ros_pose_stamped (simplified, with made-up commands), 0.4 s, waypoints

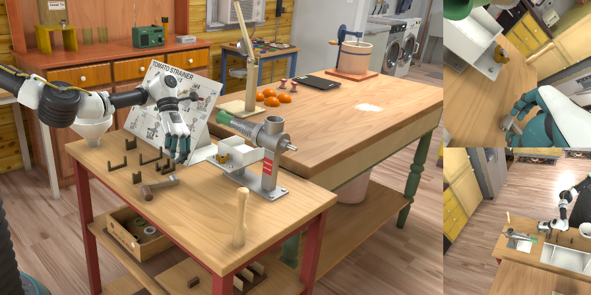R 236 -739 76, -16 8 -98, -62 -78 4, 26, tips 15 27 124, 23 67 126, 6 67 125, -10 40 66, -21 39 60. Base. Camera -738 -1158 620, 87 25 -43, 29 -95 4
pose: {position: {x: 0.2363, y: -0.7390, z: 0.0760}, orientation: {x: -0.940, y: 0.330, z: 0.091, w: 0.011}}
gripper: {position: 0.0258}
thumb: {thumb_x: 0.0147, thumb_y: 0.0266, thumb_z: 0.1241}
index: {index_x: 0.0234, index_y: 0.0675, index_z: 0.1256}
middle: {middle_x: 0.0060, middle_y: 0.0674, middle_z: 0.1252}
ring: {ring_x: -0.0097, ring_y: 0.0402, ring_z: 0.0663}
little: {little_x: -0.0213, little_y: 0.0394, little_z: 0.0600}
base: {forward: 0.0000, left: 0.0000, turn_left: 0.000}

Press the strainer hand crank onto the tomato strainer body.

pose: {position: {x: 0.1832, y: -0.7366, z: 0.0600}, orientation: {x: -0.899, y: 0.414, z: 0.127, w: 0.058}}
gripper: {position: 0.0257}
thumb: {thumb_x: 0.0146, thumb_y: 0.0265, thumb_z: 0.1241}
index: {index_x: 0.0234, index_y: 0.0676, index_z: 0.1256}
middle: {middle_x: 0.0060, middle_y: 0.0669, middle_z: 0.1253}
ring: {ring_x: -0.0099, ring_y: 0.0399, ring_z: 0.0660}
little: {little_x: -0.0219, little_y: 0.0397, little_z: 0.0585}
base: {forward: -0.0001, left: -0.0003, turn_left: 0.000}
